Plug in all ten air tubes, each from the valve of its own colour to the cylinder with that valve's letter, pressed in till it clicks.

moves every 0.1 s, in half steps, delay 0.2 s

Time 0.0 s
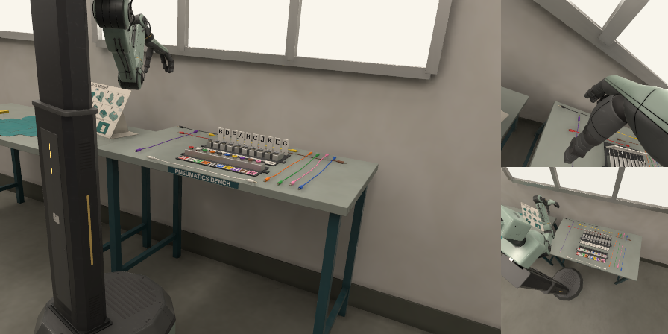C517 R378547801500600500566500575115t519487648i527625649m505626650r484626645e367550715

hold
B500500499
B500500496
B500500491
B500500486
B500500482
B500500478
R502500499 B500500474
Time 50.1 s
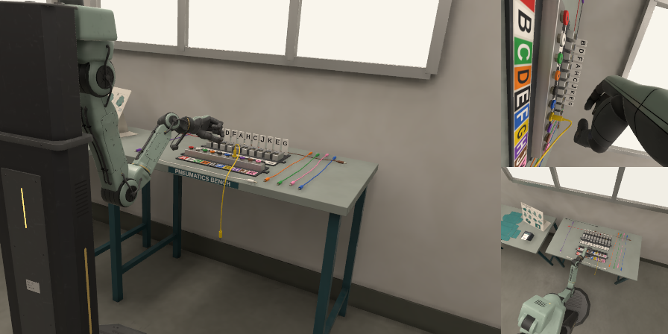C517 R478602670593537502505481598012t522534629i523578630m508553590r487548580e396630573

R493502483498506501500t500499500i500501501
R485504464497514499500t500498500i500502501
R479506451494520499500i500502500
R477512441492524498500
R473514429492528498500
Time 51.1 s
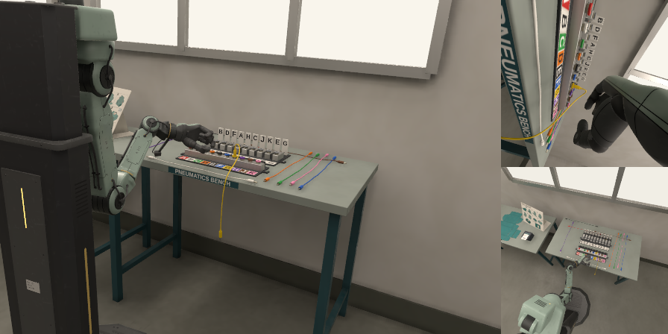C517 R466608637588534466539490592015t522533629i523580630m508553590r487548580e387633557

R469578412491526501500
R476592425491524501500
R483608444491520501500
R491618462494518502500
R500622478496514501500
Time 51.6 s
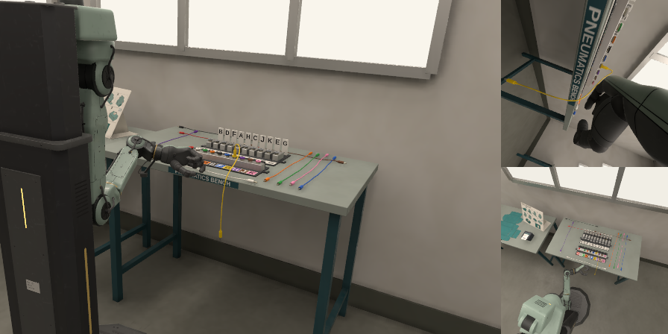C517 R458631614578531446558497582015t522533629i523580630m508553590r487548580e383633538

R509624492497510502500
R517622500498506501500
R526616509503504501500
R534596525506502501500
R541574542507500503500
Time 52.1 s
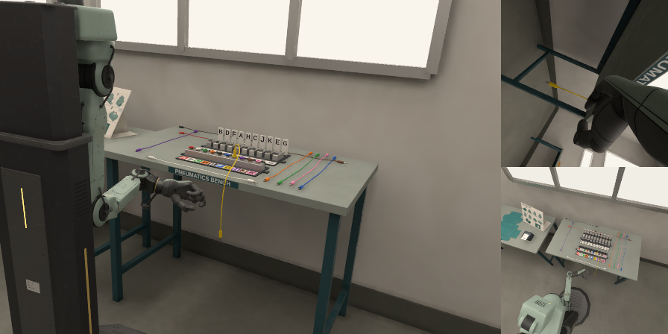C517 R461665612573529438565498576015t522533629i523580630m508553590r487548580e383633540

R542550551508502504500
R539532551509502506500
R532518544509502506500
R523510530506502505500
R513504520505500504500
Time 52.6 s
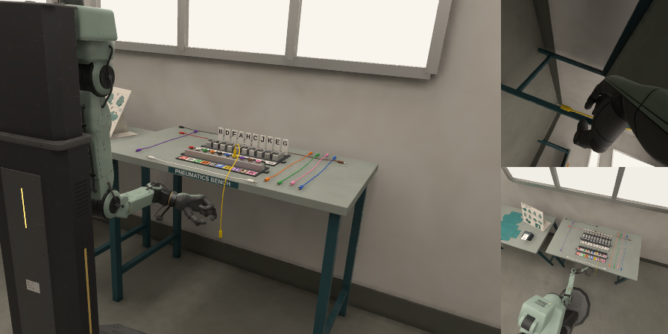C517 R472678624570535438568495573015t522533629i523580630m508553590r487548580e388633557

R508502512
hold
hold
hold
R507512496
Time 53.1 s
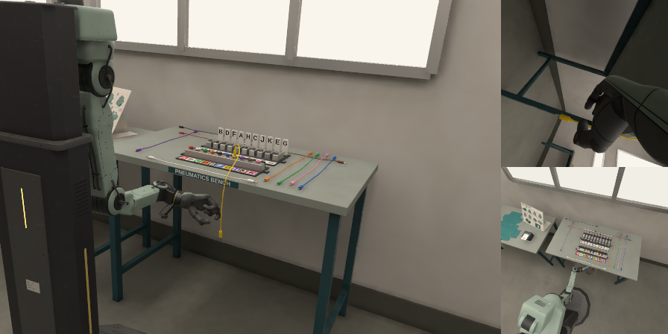C517 R474679627569537438568495573015t522533629i523580630m508553590r487548580e389633560

R516524492
R518528490503500501500
R517528489
R517530489
R517526489
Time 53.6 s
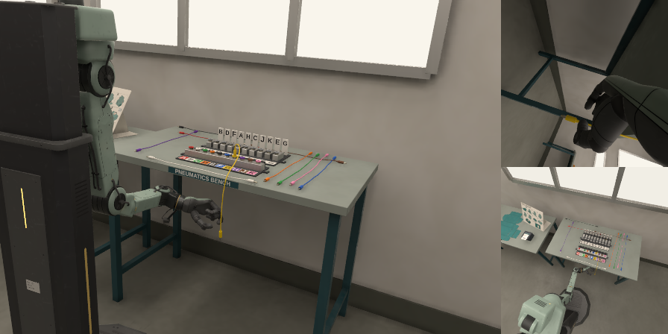C517 R478685625569538439568494573015t522533629i523580630m508553590r487548580e390632560

R518516488t500501500i500499500
R517506486
R516502484
R516502484
R516502484
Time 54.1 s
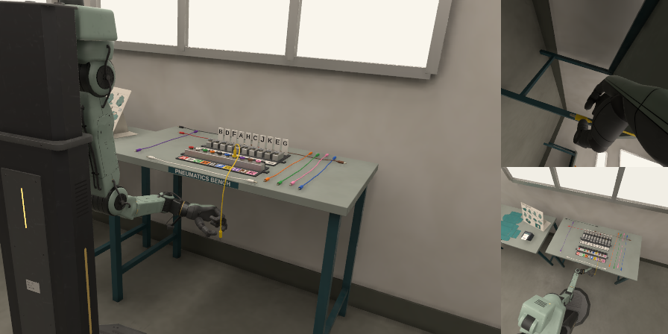C517 R482689621569538439568494573013t522533629i523579630m508553590r487548580e390632560

R515502487
R509502492
hold
R500500500
Rt500501500i500499500
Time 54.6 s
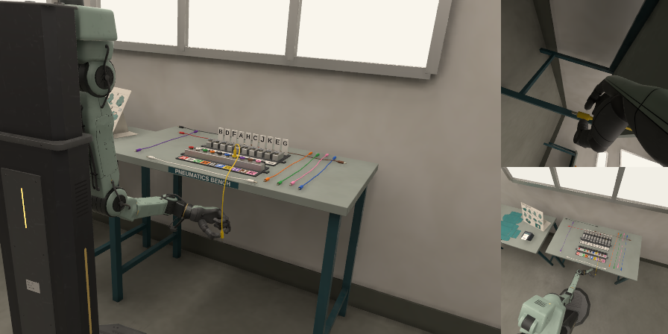C517 R485690618569538439568494573013t522534629i523579630m508553590r487548580e390633559

Rt500502499i500498499m500500499
Rt501507497i501493497m500500497r500500497
Rt500500499i500499500m499500500r500500501
Rt500504499i500496499m500500498r500500498
Rt500497502i500501502m500500502r500500502
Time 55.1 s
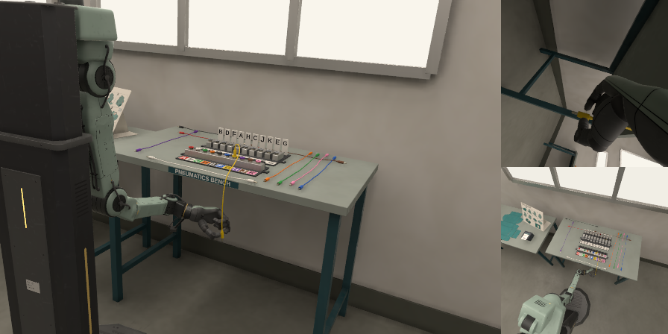C517 R485690618569538439568494573007t523538627i524575629m508553588r487548578e390633559

Rt500502501i500497501r500500501
Rt500502501i500497501
Rt500504500i501496500
Ri501495500
Rt500503500
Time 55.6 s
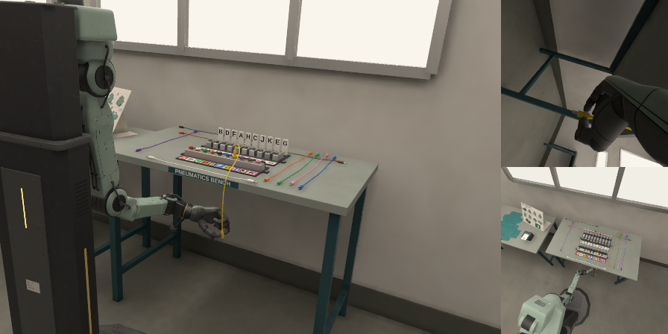C517 R485690618569538439568494573004t523539629i524572630m508553590r487548580e390633559

Rt500503500i500496500
Rt500503498i500496498m500500499r500500499
Rt501511494i502489494m500500496r500500497
Rt502517491i504483490r500500496
Rt502517491m500500496
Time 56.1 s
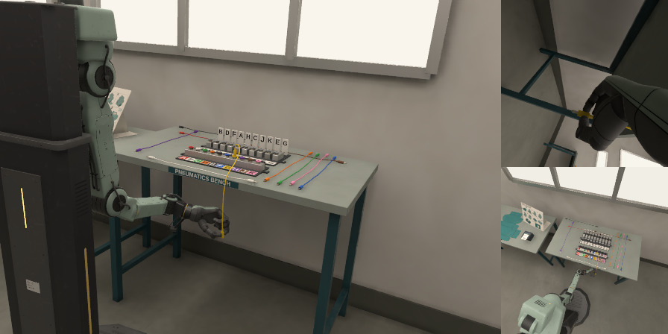C517 R485690618569538439568494573000t522542628i525568630m508553588r487548579e390633559

Rm500500496r500500497
Ri503484491m500500496r500500497
Rm500500496r500500497
Rm500500496r500501497
Rm500500496r500501497
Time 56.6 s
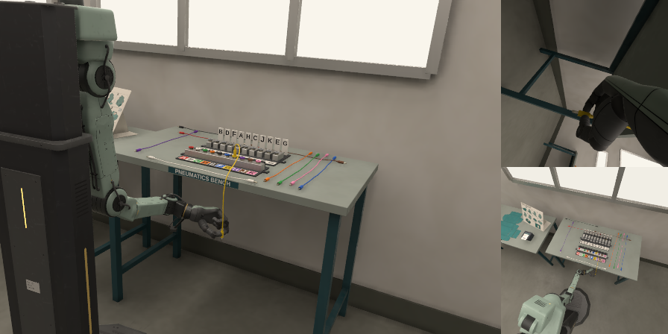C517 R485690618569538439568494573000t522543627i526567630m508553581r487548573e390633559

hold
Rt503517492m500501497r500501497
R498498497
R490488485502500499500
R481476472501502497500r500501498
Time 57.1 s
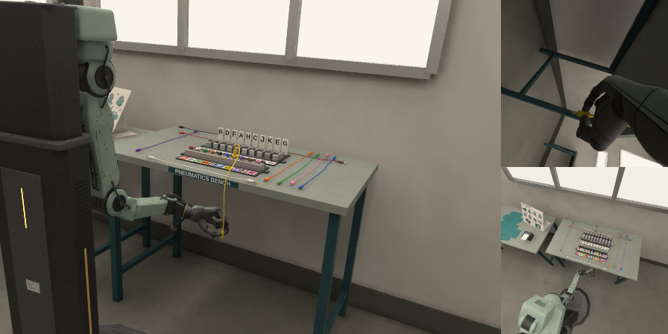C517 R485690618569538439568494573000t522543628i526567630m508554576r487550569e390633558

R473462460499504496500
R470448455499506496500
R469428458501506494500
R468408464502506492500
R470390470500508490500
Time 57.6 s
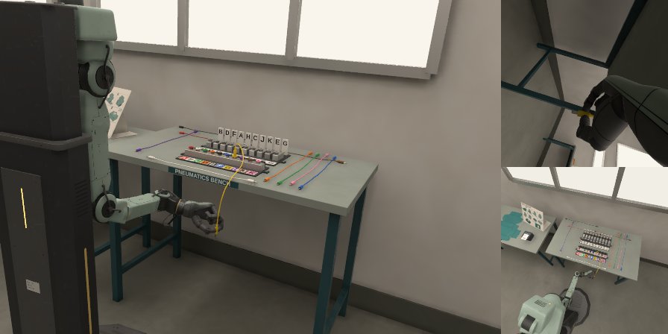C517 R478677608569537437570491571000t522543628i526567630m508554576r487551567e384633545

R473378477500506490500
R479370487500504490500
R486366500500504490500
R494366516502502492500
R499368527502502492500
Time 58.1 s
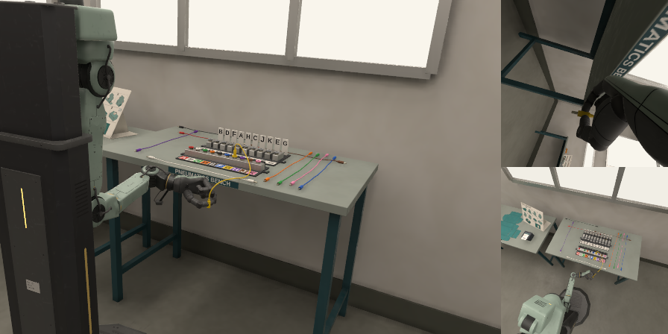C517 R471643603569533435571483568000t522543628i526567630m508554576r487551567e381633537

R501368533502502492500
R503368537502500492500
R504368541503500493500
R504370545503500493500
R507374549503498493500
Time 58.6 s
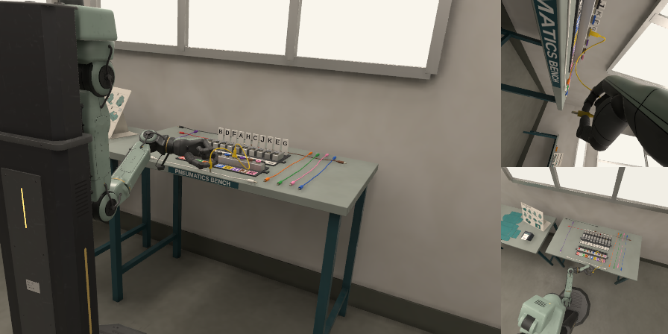C517 R472606612571530436570477568000t522543628i526567630m508554576r487551567e387633555

R507376553503498493500
R509380557503496493500
R511382563503496493500
R516388566503496493500
R521394570501494494500
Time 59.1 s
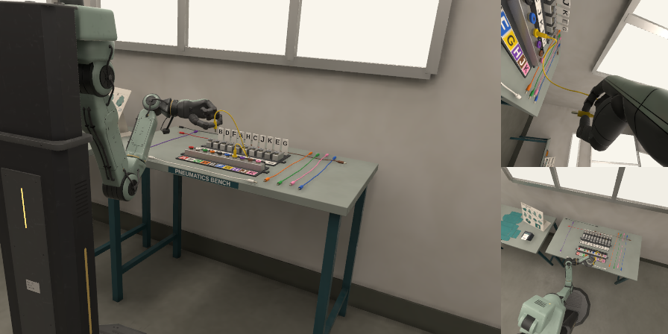C517 R474568629574528439567471568000t522543628i526567630m508554576r487551567e396625587

R532400575502494496500
R544406579502494496500
R559422583501492497500
R574440585499492498500
R591464584500492500500
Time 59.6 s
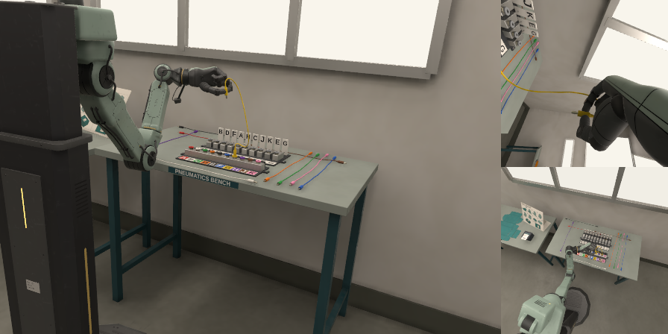C517 R485544649577527443563469571000t522543628i526567630m508554576r487551567e406606614

R603490580500490500500
R608516574501488502500
R609536568499488503500
R608554562499488503500
R603570558501488504500
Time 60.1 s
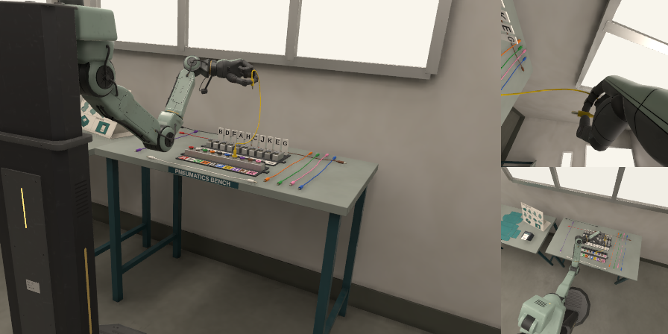C517 R513542671580527447559471575000t521543628i526567630m508554576r487551567e421591622

R596584553499488506500
R592596546499488506500
R582606543500486507500
R569614540500486510500
R540618541500486510500
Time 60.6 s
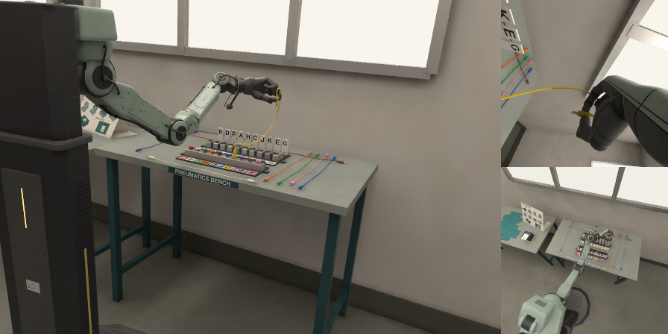C517 R539564685583531454554475580000t521543628i526567630m508554576r487551567e432585620

R513620540498486508500
R490616531498488508500
R479608522500490507500
R482594512501492504500
R489580505499494503500
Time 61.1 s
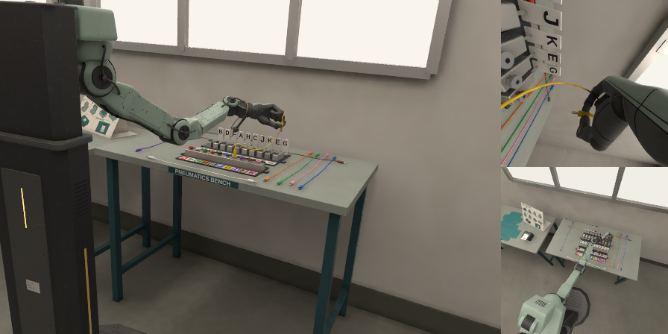C517 R542595695585536461548480586000t521543628i526567630m508554576r487551567e433586619

R497558502499494503500
R500540500498496501500
R499524498
R499514498
R500506500501498502500
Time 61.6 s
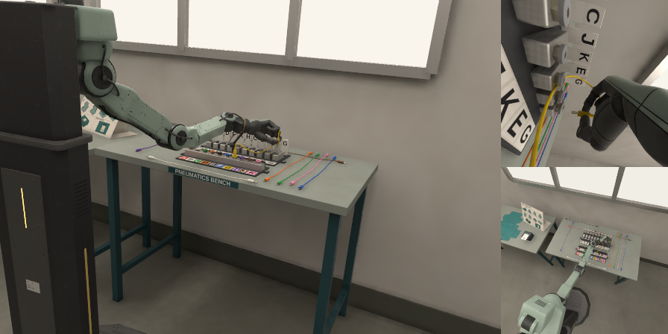C517 R541610696586537464545482588000t521543628i526567630m508554576r487551567e431590617

hold
hold
hold
R499508503503504498500
R499516503505504497500
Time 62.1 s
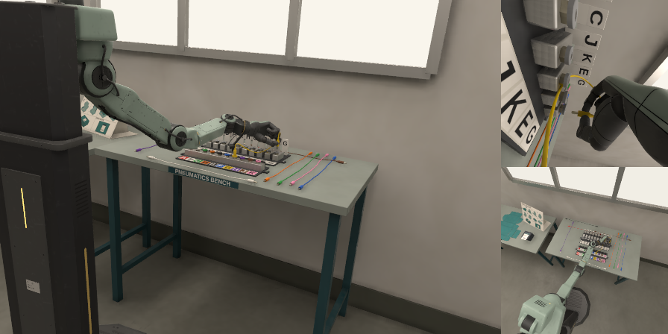C517 R541610696586537465544481588000t521543628i526567630m508554576r487551567e432590617

R499514503503502498500
R500512500
R500508500
R500506500
R500504500
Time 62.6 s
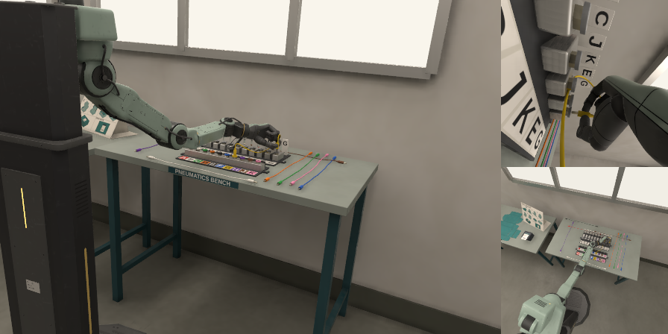C517 R541614696586537464546479586000t521543628i526567630m508554576r487551567e432589618

hold
hold
R500506500t504524486i503477484
R500510500t505526484i504475482
R500512500t505526484r500501500
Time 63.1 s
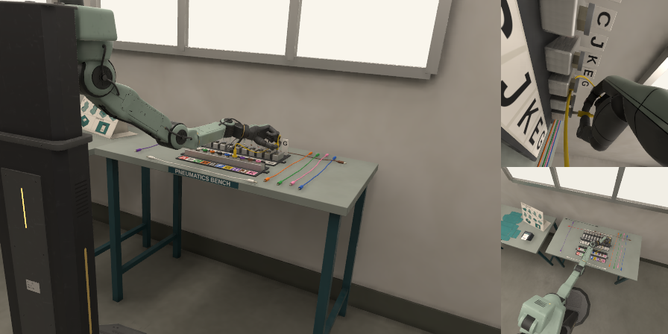C517 R541614697586537464545479586000t521543628i526567630m508554576r487551567e432589618

R500514500t506526484
R501516497
R501518497
hold
hold
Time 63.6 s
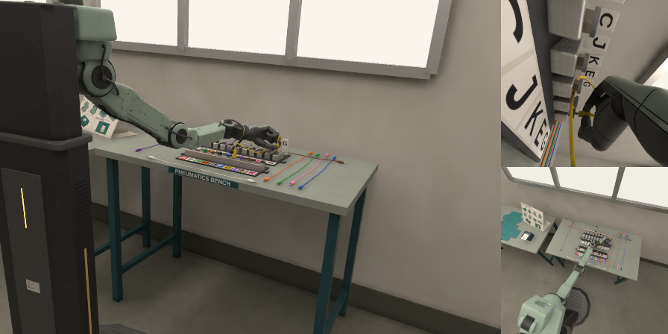C517 R541616697586537464545478586000t519544627i525567630m508554576r487552567e432588618

R501506497
R502500499t507524486i505476484
Rt505518490i503483489m500499503r500499503
Rt504505497i501496497m500500507r500497508
Rt502496501i498506500m500499512r500498507
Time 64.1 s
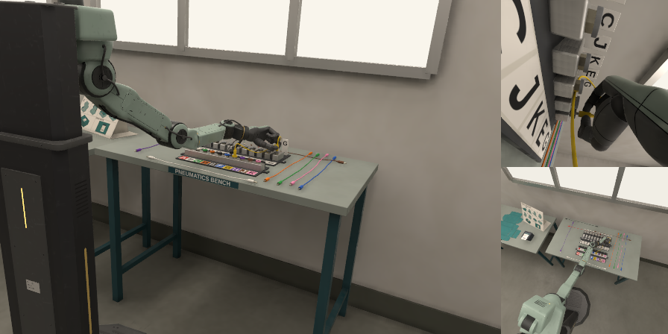C517 R541616697586537464546479586000t520544627i525567630m508553577r487552568e432588618

Rt502494501i498508500m500499509r500497508
Rt502494502i498508501m500500506r500499506
Ri499504501
Rt500499500i500500501
R498496501t500501500i500499500
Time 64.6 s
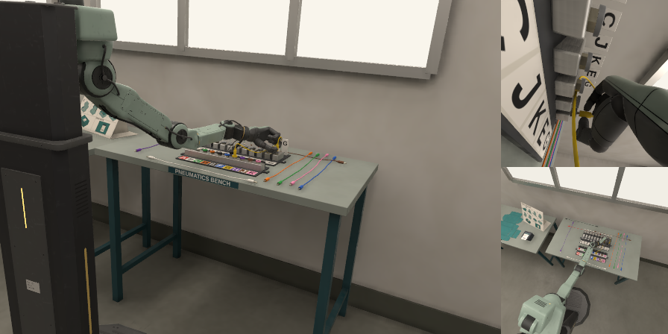C517 R541616696586537464546479586009t523537629i523576631m508553589r487548579e432588618

R498490501
R500484500497498499500
R499480498496498501500
R499480498
R500488500498500501500
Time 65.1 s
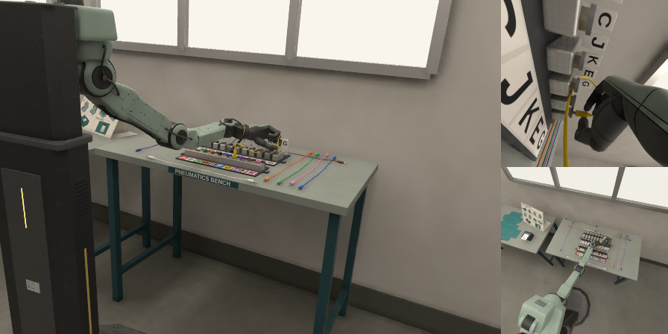C517 R541613696586536464545480587007t523538629i524575631m508553589r487548580e431589618

R500496500m499500501
hold
Ri500498500
Rt500503500i501495500
Rt500504500
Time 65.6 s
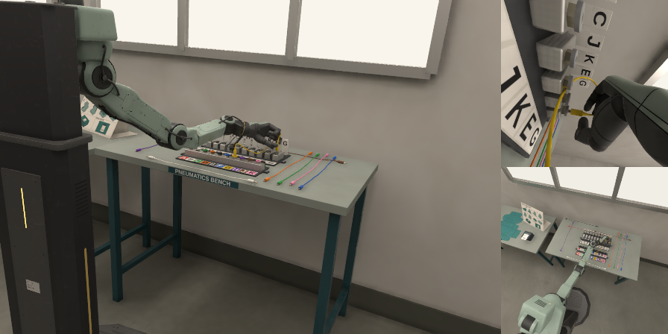C517 R541611696586537464545481587006t523538629i524574631m507553590r487548580e432589618

Ri501495500
Rt499503500i500495500
Rt499503500i500495500
Rt500503500i501495500
Rt500504499i500500499
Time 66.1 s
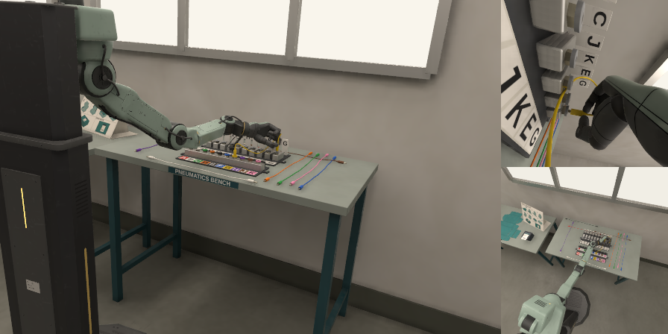C517 R541611696586537464545481587000t522543629i524568631m507553590r487548580e431589618

Rt501508495i501491495m500500498r500500499
Rt503516491i503483490m501500496r500500496
Rt504522486i505478485
R500504500i505479486m500500496r500500496
R500510500m500500496r500500497
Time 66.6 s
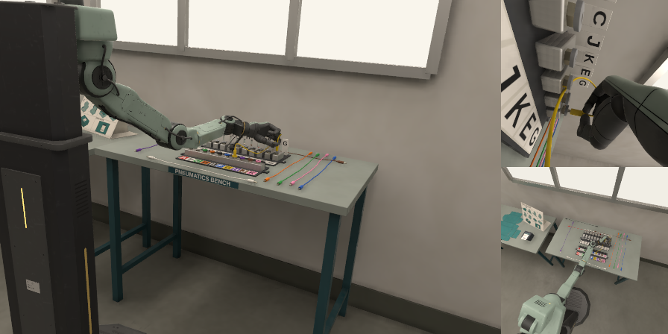C517 R541611696586537464545481587000t522545628i525564630m508553586r487548576e432589618

R499514498m500500496r500500497
R499516498m500500496r500501497
R499520498m500500496r500501497
R499524498
R499528498m500500497r500501497
